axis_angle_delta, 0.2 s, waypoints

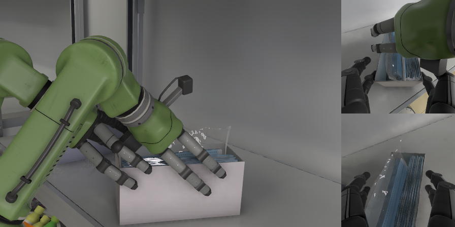R 515 -222 93, 75 2 -67, -18 -96 -23, 122, tips 18 -69 146, 18 69 146, -18 72 146, -18 -75 144. L 430 -172 96, 69 -37 -62, -50 -87 -3, 121, tips 18 68 146, 18 -68 146, -18 -54 149, -18 57 149. Camera 79 -654 335, 65 72 -26, 75 -66 4

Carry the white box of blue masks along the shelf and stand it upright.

right position: 0.0 -0.1 1.9; rotation: 0.45 -0.76 0.47 0.4; gripper: 12.1; thumb: 0.0 0.1 0.0; index: 0.0 0.0 0.0; middle: 0.0 -0.2 0.1; ring: 0.0 0.4 0.2
left position: -0.9 0.5 1.6; gripper: 11.8; thumb: 0.0 -0.1 0.0; index: 0.0 0.2 0.0; middle: 0.0 -1.0 -0.2; ring: 0.0 0.7 -0.2
